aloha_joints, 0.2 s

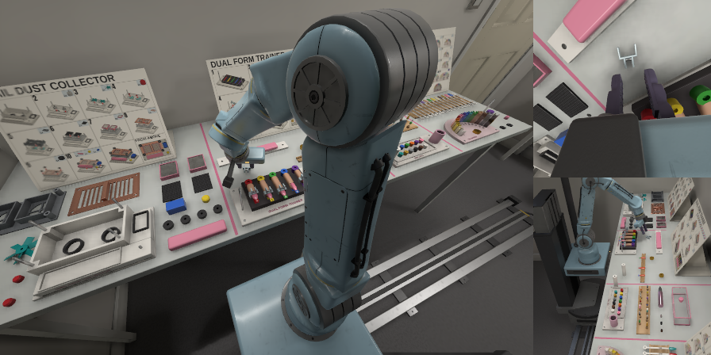R joints -1 8 13 126 -39 38 52, 466 55 49, 34 -15 -93, -40 -91 0, 28. Torso joints 296. Base. Camera 12 155 501, 61 -26 -75, -38 -92 0
[-0.026, 0.136, 0.234, 2.204, -0.677, 0.655, 0.901, 0.39, 0.296, 0.000, 0.000, 0.000]

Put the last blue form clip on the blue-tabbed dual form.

[-0.066, 0.120, 0.214, 2.245, -0.781, 0.605, 1.044, 0.39, 0.296, 0.000, 0.000, 0.000]
